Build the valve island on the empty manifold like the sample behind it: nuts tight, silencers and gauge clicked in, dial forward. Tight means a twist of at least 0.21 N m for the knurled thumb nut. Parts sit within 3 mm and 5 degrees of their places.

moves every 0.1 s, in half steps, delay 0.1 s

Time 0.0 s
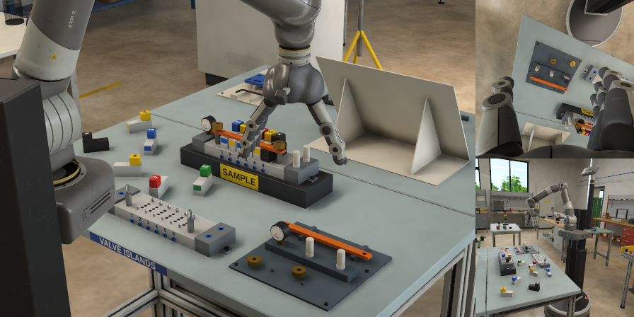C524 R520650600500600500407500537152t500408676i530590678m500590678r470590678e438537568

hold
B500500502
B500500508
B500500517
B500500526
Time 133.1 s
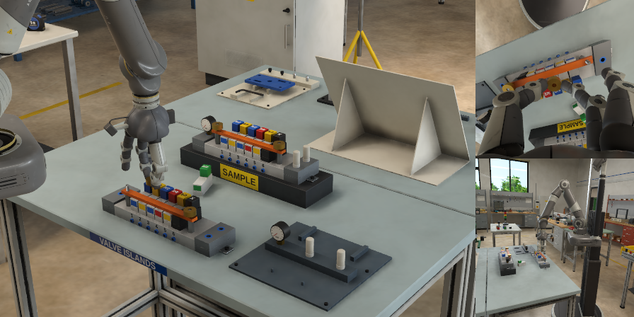C524 R441695666500600500446500584023t500475675i530595676m500521677r470597676e411542624

R454500532501404501500
R456500533500410500500
R458502531500418500500
R467508523501436501500
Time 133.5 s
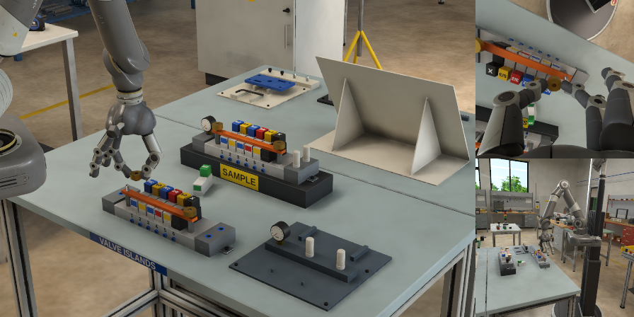C524 R432695672500600500406500535023t500475675i530595676m500521677r470597676e413543624

R478512515501456501500
R488514508500476500500
R494514505500490500500
hold
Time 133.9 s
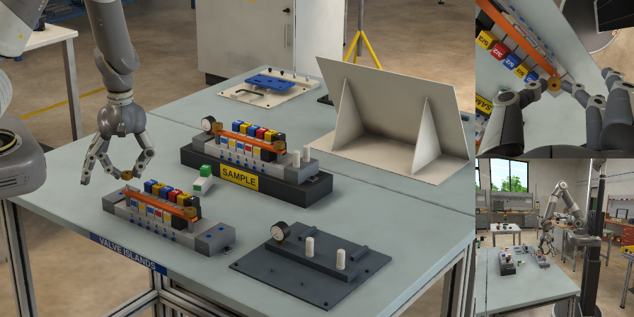C524 R425698677500600500400500491023t500475675i530595676m500521677r470597676e416545626

R501502499
R501500499500500500500
hold
hold
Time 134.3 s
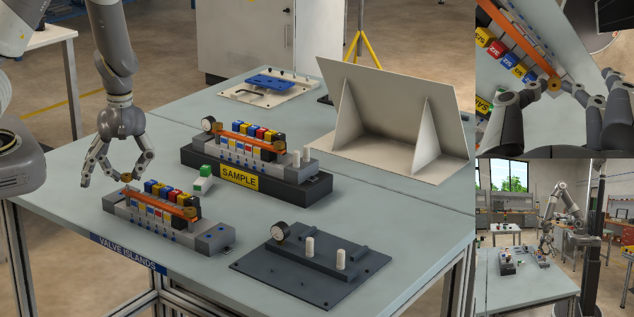C524 R425699677499600500401499489023t500475675i530595676m500521677r470597676e417546627

hold
hold
R499504499501498499500
R499508499
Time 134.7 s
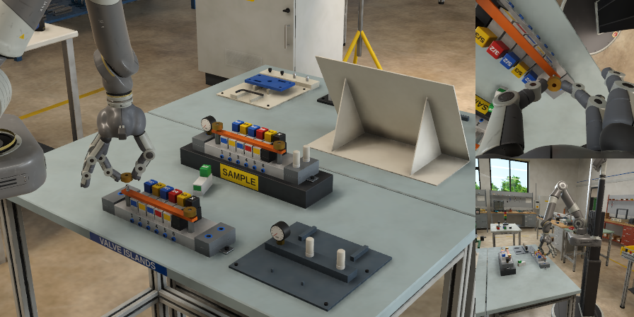C524 R425699677500600500401500489023t500475675i530595676m500521677r470597676e417546627

R499510499
R501510499
R501510499
R500512500
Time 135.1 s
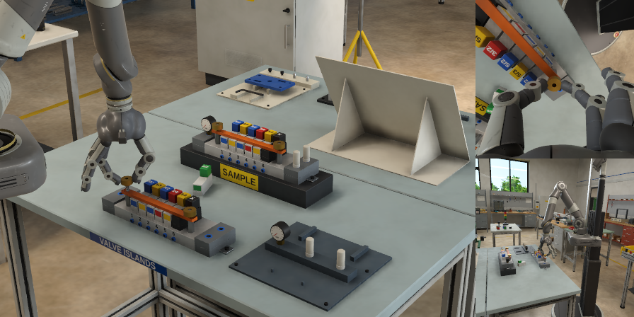C524 R425701677500600500401500488023t500475675i530595676m500521677r470597676e418546628

R499512501
R500510500499500499500
R501508499
R500504500
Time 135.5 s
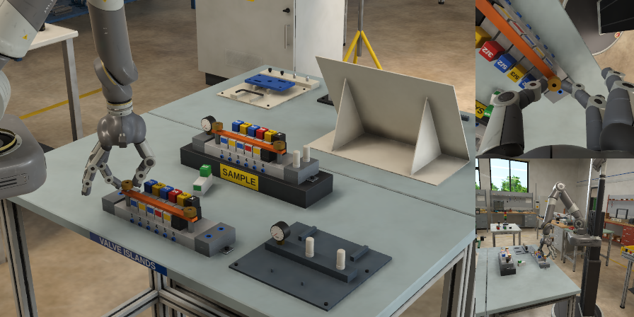C524 R425704677500600500401500488023t500475675i530595676m500521677r470597676e419548630

hold
hold
R500504500500512500500t500517494i500501500m500476490
R500504500501530501500t500523491m500467485
R500502500501558501500t500524490m500466484
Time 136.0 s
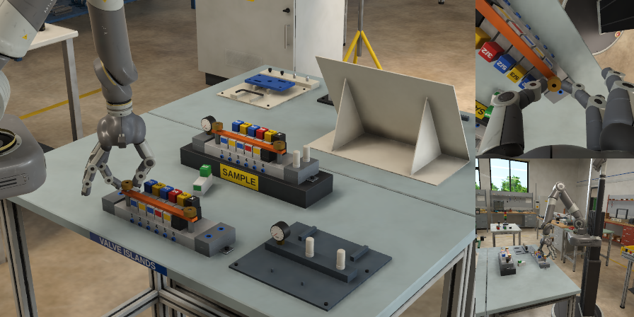C524 R425704677501600500400501492023t500475675i530595676m500521677r470597676e419548631

R500502500500584500500i500499500r500499500
R500502500500596500500
R500502500500598500500
R500502500500598500500r500499500
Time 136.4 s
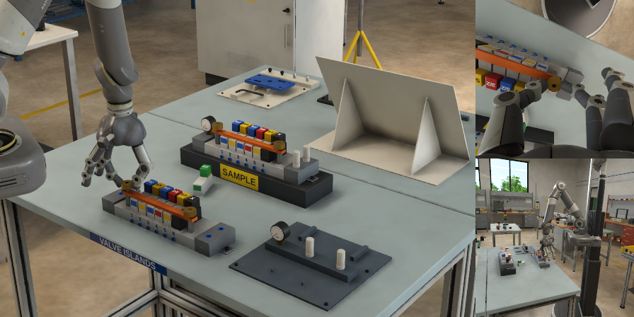C524 R425704677500600500411500546022t500476675i530595676m500521677r470596676e416546634

R500502500500598500500
R500502500500598500500
R500502500500598500500
R500502500500598500500
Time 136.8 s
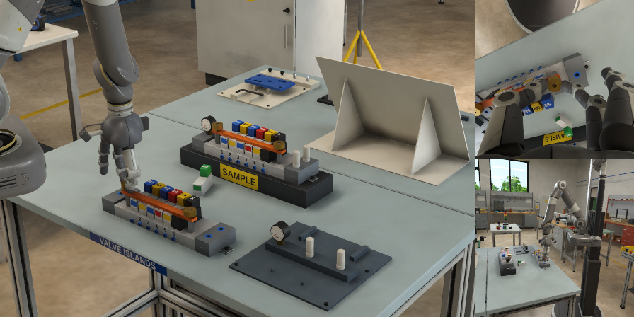C524 R425704677500600500457500590022t500476675i530595676m500521677r470595676e411545640

R500504500500598500500
R500502500500598500500
R500502500501596501500
R500504500501596501500
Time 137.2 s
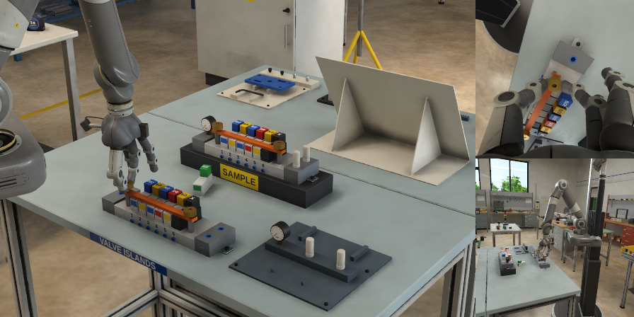C524 R425704677501600500529500596022t500476675i530595676m500521677r470595676e406544644

R500502500500592500500
R500502500499558501500
R500504500500520500500
hold
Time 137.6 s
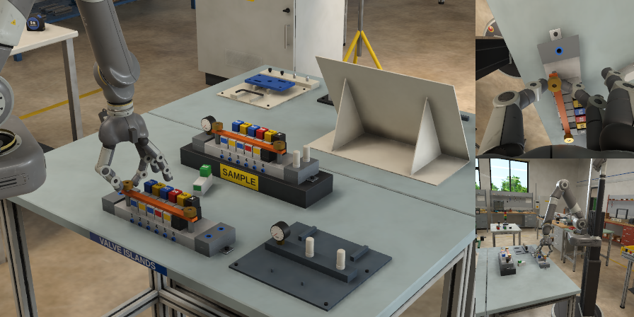C524 R425704677500600500584500554022t500476675i530595676m500521677r470595676e403543648

hold
R499500501499500501500t500518494m500474489
R499496501499492501500t500506498m500491497
R499494501500454500500t500499500m500501500
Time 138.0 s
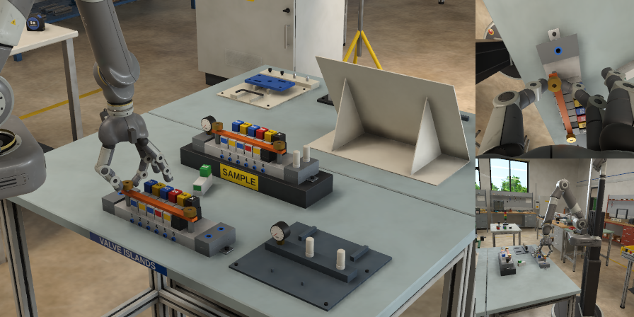C524 R425704677500600500585500553022t500476675i530595676m500521677r470595676e402543648

R497490500500414500500t500498500m500502500
R499486499500396500500t500497500m500502500
R500488500500394500500
R500492500499394501500t500499500
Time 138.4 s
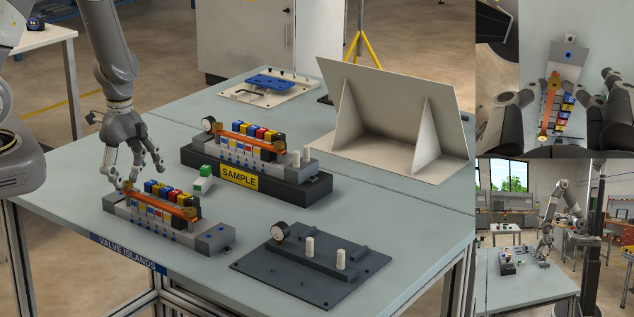C524 R425702677500600500545500589027t500473675i530595676m500524678r470595676e404542643

R500496500499394501500i500511494m500502500r500511494
R500498500500394500500t500499500i500517491m500503500r500517491
R499500499500394500500i500517490r500517490
R499500499500394500500t500498500i500515490m500502500r500515490
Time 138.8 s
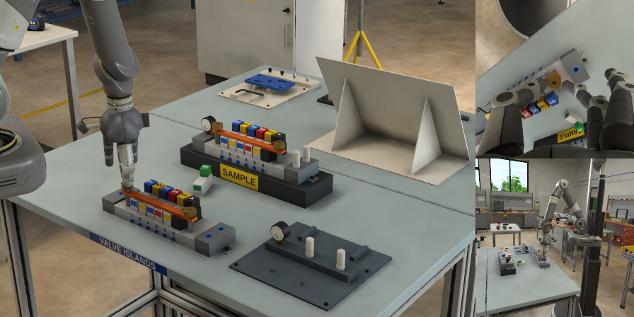C524 R425701677500600500466500594030t500472675i530603672m500525677r470603672e408543638

R500500500500394500500i500513490r500513490
R500500500500396500500
R500502500500396500500i500507495r500507495
R501502499500394500500i500504497r500504497
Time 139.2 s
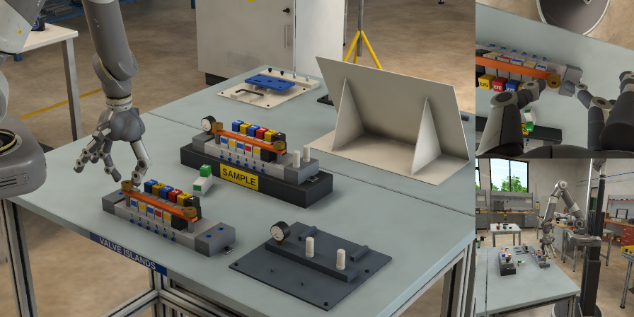C524 R425701677500600500408500539033t500470675i530620660m500527678r470620660e413544632

R501502499500394500500i500502498r500502498
R499506499500394500500i500501499
R500510500500394500500r500503497
R500512500500394500500
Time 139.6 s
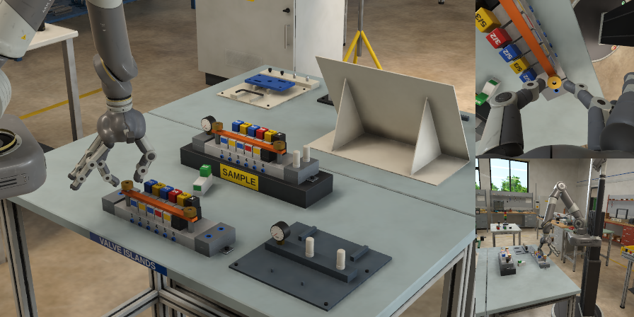C524 R425702677500600500408500460034t500470675i530624657m500527678r470621661e419547627

R500510500500402500500r500505496e533522480
R500506500500440500500r500505496e522516485
Rr500503497
R500500500
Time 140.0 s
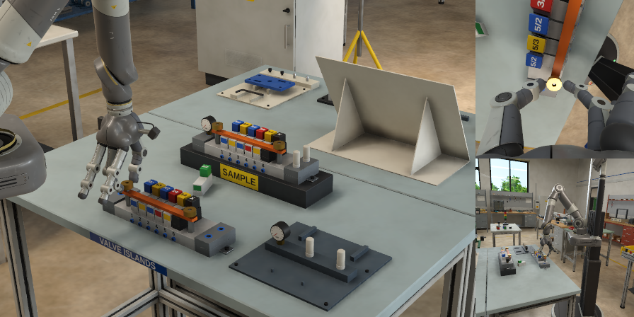C524 R425704677500600500451500413034t500470675i530625657m500527678r470623659e425552624

hold
Rt500503501m500497501r500502498
R500500500500504500500t500504501m500496501
R500502500500508500500m500496500
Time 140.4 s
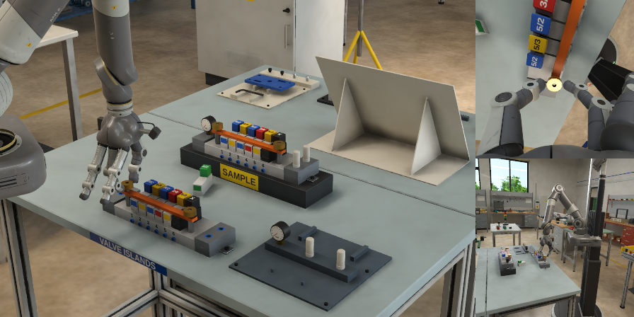C524 R425704677500600500453500412033t500470675i530625657m500527678r470622660e425552623

R500502500500516500500t500505500m500495500
R499500499500530500500t500505498i500499501m500493497r500502498
R499500499500560500500t500514495i500494506m500479492r500499501
R500500500500588500500t500522491i500493506m500468485r500496504
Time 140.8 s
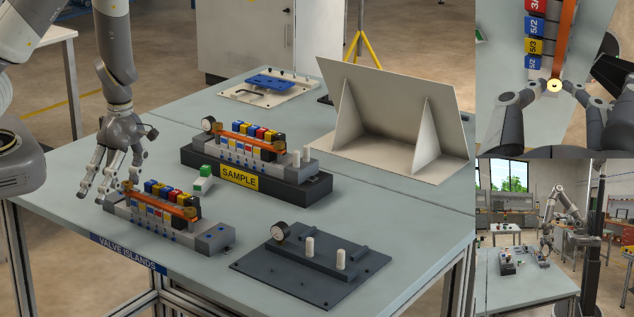C524 R425704677500600500442500419025t500474676i530625657m500522678r470622660e425551624

R500500500499600501500t500524490i500493506m500467484r500493506
R500498500500602500500t500525490i500492506m500466484r500491507
R500498500500602500500t500524490i500492506r500492506
R500498500500602500500i500492506r500494504
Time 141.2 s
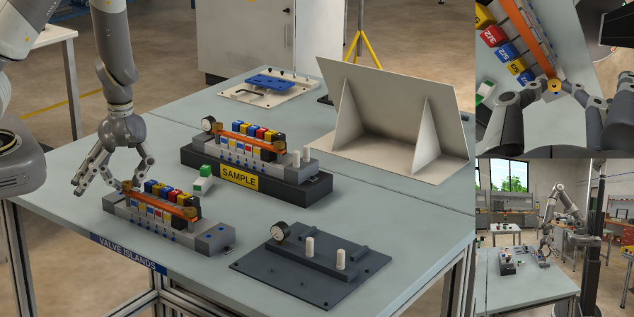C524 R425704677500600500403500477021t500476675i530617664m500520677r470615665e420549629

R500498500500602500500t500522491i500492505m500468485
R499498499500602500500i500492505r500497502
R499498499500602500500m500469485r500495503
R499498499500602500500t500521492i500493504m500469486
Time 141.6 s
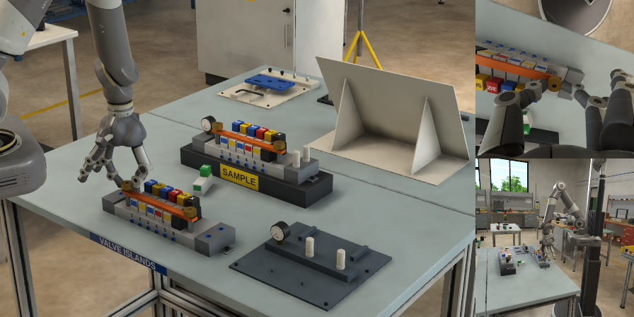C524 R425704677500600500410500544021t500476675i530608670m500520677r470609669e415546635

R499498499500602500500
R499498499499602501500m500470486r500497502
R499498499499602501500i500497501r500497502
R499500499499602499500
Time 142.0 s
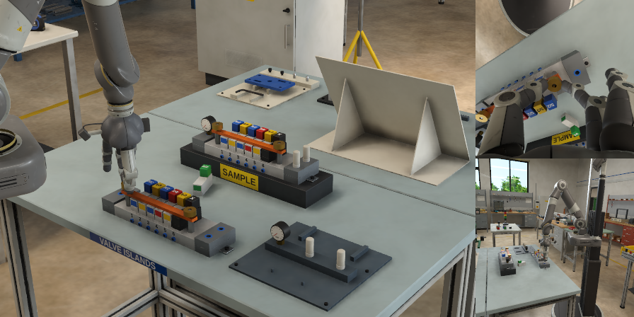C524 R425704677500600500477500597021t500476675i530600674m500520677r470604672e411545640

R497500500499602499500t500520492i500498501r500500499
R497498500500600500500i500496501m500470487r500501499
R499498499500600500500r500500499
R499498499500594500500i500497501r500496502
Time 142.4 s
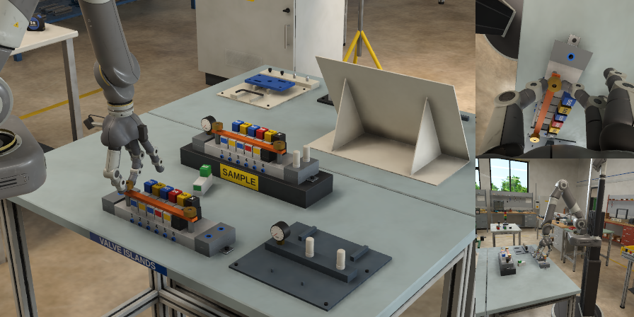C524 R425704677500600500544500590021t500476675i530598675m500520677r470602674e406544645

R499498501500558500500
R499500501500520500500t500519492m500471487r500495502
hold
hold
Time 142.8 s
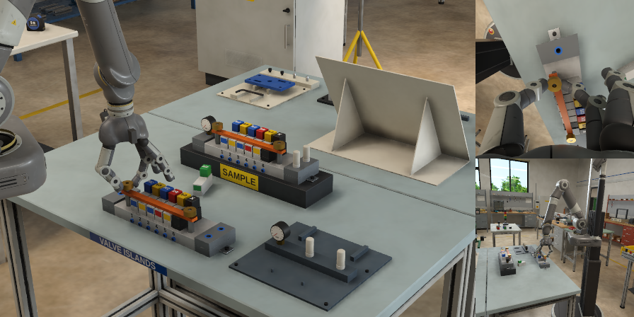C524 R425705677500600500585500553021t500476675i530595676m500521677r470598675e403543648

R499498501t500514495m500478491r500499501
R497496500499492501500t500505499m500492498r500501500
R497492500499454501500t500499500m500501500
R499488501500412500500t500498500m500502500
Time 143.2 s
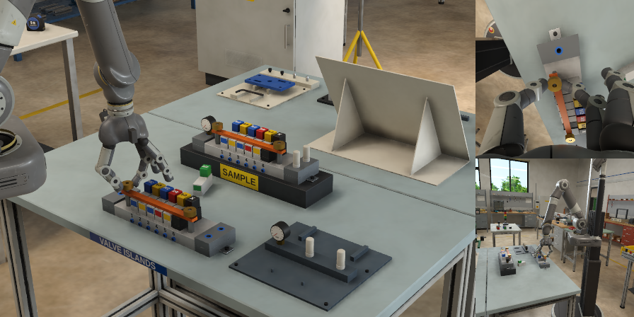C524 R425704677500600500581500558023t500475676i530594676m500522678r470597676e403543648

R499486499501394501500t500497499m500502499
R499488499499392501500t500497499m500502499
R500492500500394500500
R501496501500394500500t500498500i500513494m500503500r500512493
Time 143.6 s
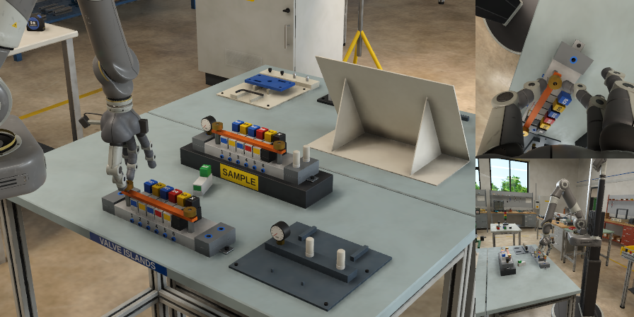C524 R425702677500600500516500599029t500472675i530594676m500524677r470597676e405543642

R500498500500394500500i500520489r500517490
R499500499500394500500t500499501i500520488r500518489
R499502499500394500500i500515490r500516489
R500500500499394501500i500512491r500512491
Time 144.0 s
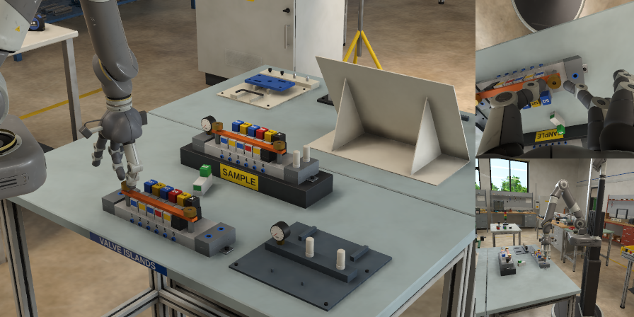C524 R425701677500600500439500579033t500471676i530614666m500527678r470614666e410543636

R500500500499394501500i500508493
R500500500501396501500r500504496
R501500499501396501500i500503497
R500502497500394500500r500502498
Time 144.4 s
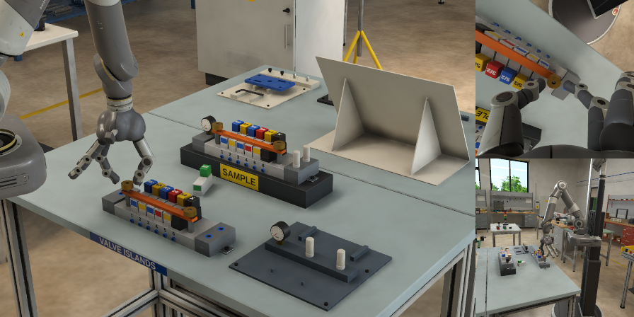C524 R425701677500600500401500510034t500470676i530620661m500527678r470623659e415545631

R500508500501394499500r500503497
R500512500500394500500r500503497
R500510500500394500500i500504496r500505496
R500510500500402500500i500504496e530522480
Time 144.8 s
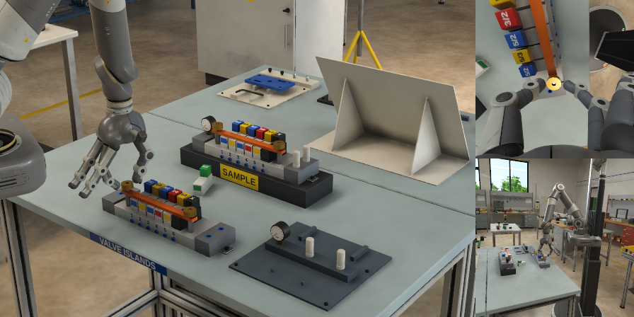C524 R425703677500600500418500442034t500470676i530622660m500527678r470621660e422549626

R500506500500440500500r500504496e520514487
R500502500500480500500i500503497r500501499
hold
hold
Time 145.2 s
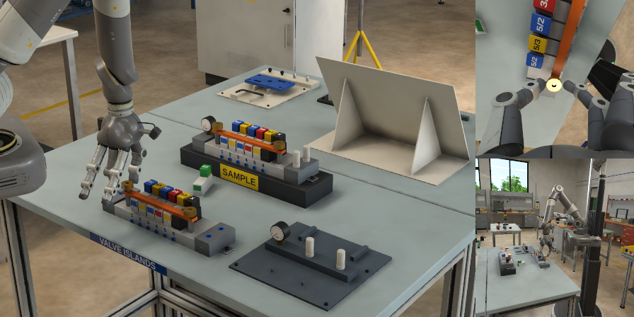C524 R425704677500600500454500411034t500470676i530621660m500527678r470625656e426552623

R501500499500506500500t500505500m500497501
R501500499500510500500m500496501
R500500500500518500500t500505500
R500500500500526500500t500501500m500498500
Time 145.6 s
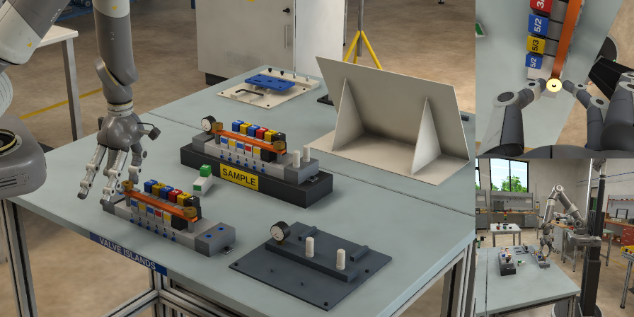C524 R425704677500600500449500414029t500473676i530621660m500524678r470625657e426552624

R499500499500530500500t500507497i500502498m500490496r500497502
R499500499500532500500t500517494i500499501m500476490r500493506
R500500500500534500500t500525489i500496504m500465483r500493506
R500500500500534500500i500493505r500492506
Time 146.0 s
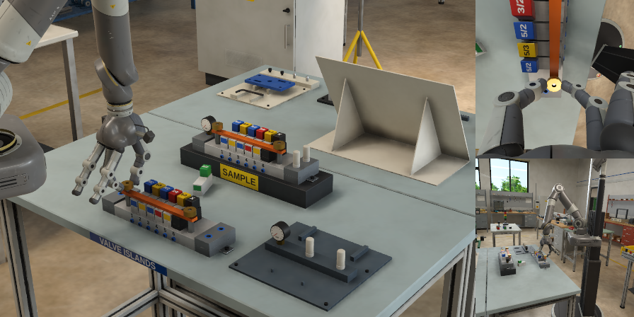C524 R425704677500600500431500428023t500474676i530619662m500521677r470621660e424551625

R500498500500534500500t500525490i500492506m500467484r500492506
R499498499500538500500i500492506r500492506
R499498499500562500500i500492505r500492505
R499498499500588500500i500494504r500492505
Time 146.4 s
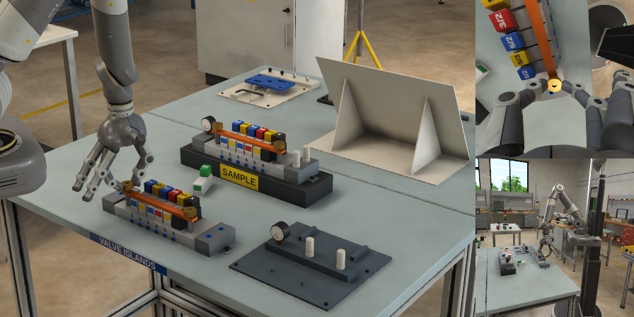C524 R425705677500600500412500452022t500476675i530611668m500520677r470612667e423550627

R499498499500600500500i500497501r500492505
R499498499500602500500i500496502r500492505
R499498499500604500500r500492504
R499498499499604499500i500494503
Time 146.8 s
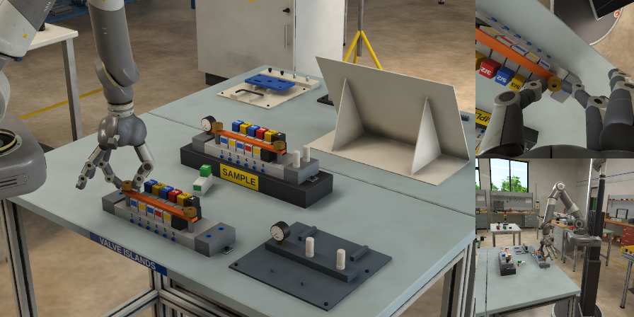C524 R425705677500600500403500525022t500476675i530604672m500521677r470602673e418548632

R499500499499602499500
R499498499500602500500i500495502r500496502
R499498499500602500500i500495502
R499500499500602500500
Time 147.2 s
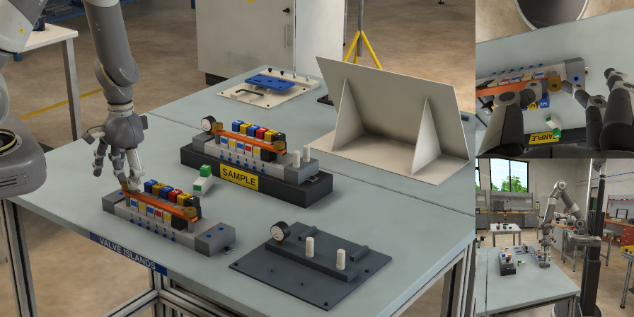C524 R425705677500600500450500586022t500476675i530598675m500521677r470596676e413546638

R499498499500602500500
R499498499500602500500
R499500499499602501500
R497498500499602501500
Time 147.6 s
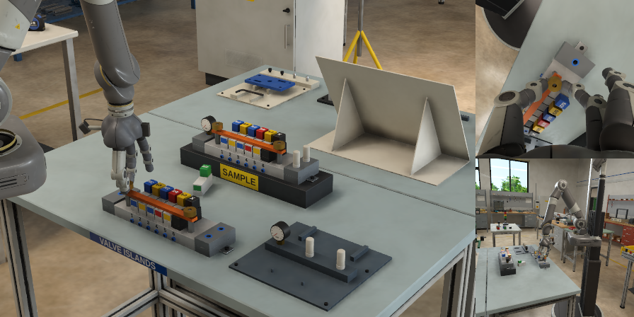C524 R425705677500600500525500597022t500476675i530596676m500521677r470594677e408544643

R497498500500602500500
R499500499500596500500
R499498501500560500500
R499498501
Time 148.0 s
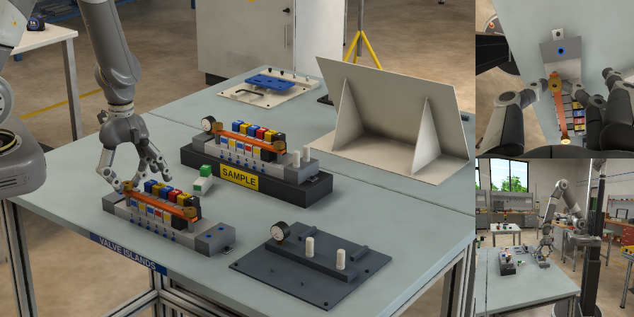C524 R425705677500600500580500561022t500476675i530596676m500521677r470594677e404544647

hold
hold
Rt500512496m500482494
R499496501500492500500t500501500m500499500
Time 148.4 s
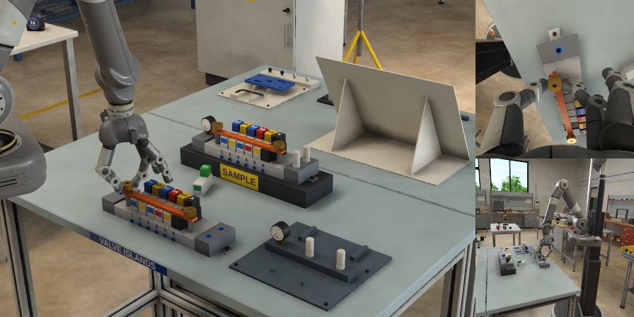C524 R425705677500600500585500553022t500476675i530596676m500521677r470594677e403544648

R499492501500454500500t500499500m500501500
R499490501499414501500t500498500m500502500
R500488500499396501500t500497499m500502499
R500488500500394500500
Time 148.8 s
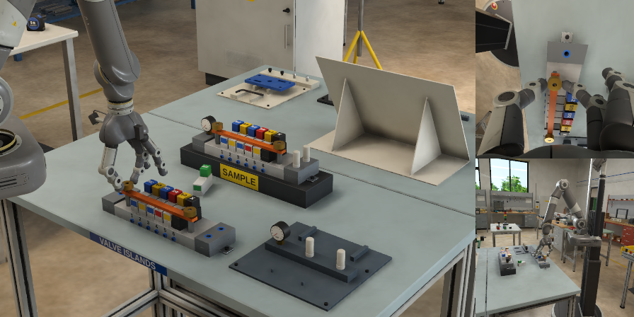C524 R425703677500600500562500578027t500474676i530596676m500524678r470594677e404543645

R499492499500394500500i500504498r500504498
R499496499500394500500t500498500i500515492m500502500r500517491
R500498500500394500500i500517491m500502501r500523486e528506468
R500500500500394500500i500516490m500502501r500522486
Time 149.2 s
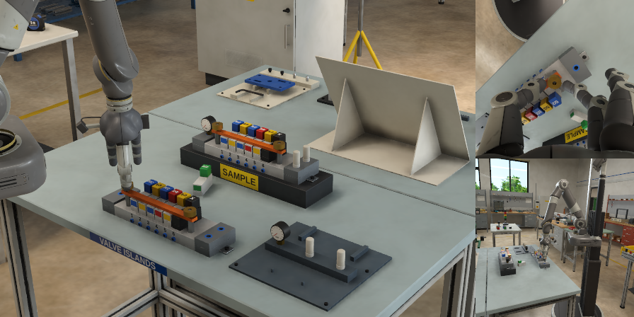C524 R425701677500600500476500597031t500471675i530604672m500526677r470604672e407543639

R500500500500394500500i500515489r500514490
R499500499500394500500i500512491r500509493
R499500499500394500500
R501500499499394501500i500504497r500502498
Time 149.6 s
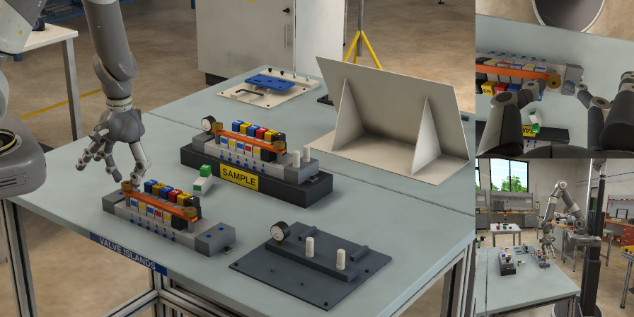C524 R425701677500600500412500548033t500471675i530623659m500527678r470623659e413545633

R501502499499396501500
R500504500501396501500r500501499
R500506500501394501500r500503497
R500510500500394500500
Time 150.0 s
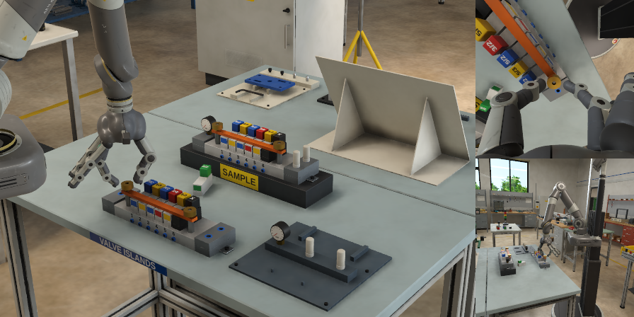C524 R425702677500600500405499470033t500471675i530624657m500527678r470622659e419548627

R500512500500394500500
R500510500500402500500
R501506499500440500500
hold
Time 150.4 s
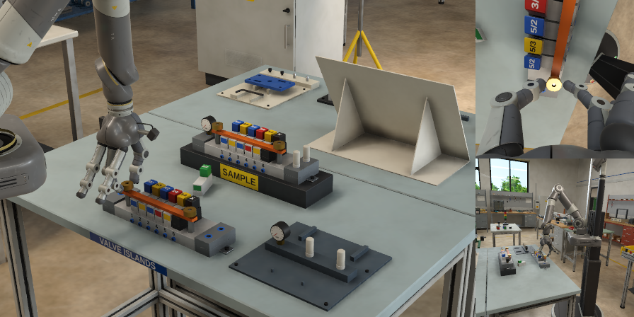C524 R425704677500600499451499413033t500471675i530624657m500527678r470622659e426552624

hold
hold
R500500500501504499500t500504501m500495500r500502498
R499500501501510499500
